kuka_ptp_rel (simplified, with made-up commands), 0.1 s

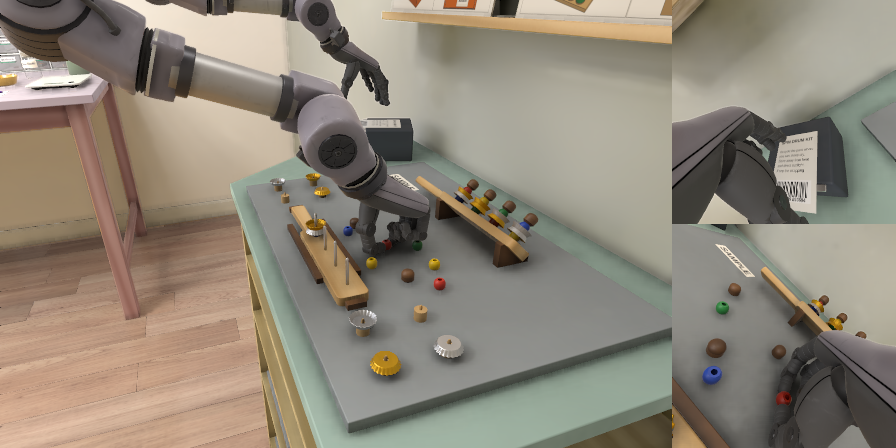R joints -2 26 70 45 -36 -27, 423 -462 12, 0 0 -100, 99 13 0, 4, tips 15 31 108, 22 56 109, 5 44 73, -11 40 66, -27 38 59. L joints 31 -18 51 155 48 -165, 622 -25 130, 0 0 -100, -100 0 0, 96, tips 15 12 123, 26 -105 124, 5 -106 125, -16 -106 122, -40 -102 103. Torso joints 649. Base. Camera 97 -961 351, 39 81 -45, 90 -44 -2

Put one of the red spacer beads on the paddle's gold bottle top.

R: PTP_REL {A1 -0.27, A2 0.15, A3 0.57, A4 -0.21, A5 -0.20, A6 0.48}
R: GRIP(0.0)
R: SET_thumb({thumb_x 0.0, thumb_y 1.2, thumb_z -0.6})
